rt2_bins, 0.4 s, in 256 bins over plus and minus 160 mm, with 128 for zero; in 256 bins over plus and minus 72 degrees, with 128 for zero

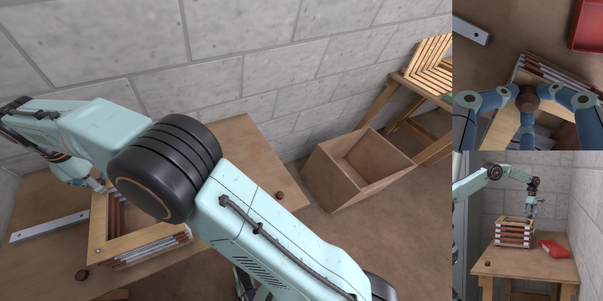R 380 512 185, 0 0 -100, 8 -100 0, 25, tips 0 -20 146, 17 11 146, -18 10 146. Base. Head -13 53. Camera 47 194 681, 59 -13 -80, -22 -98 0

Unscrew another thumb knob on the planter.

0 128 128 128 127 127 205 237 128 129 127 127 127 128 130 127 128 128 128 128 128 128
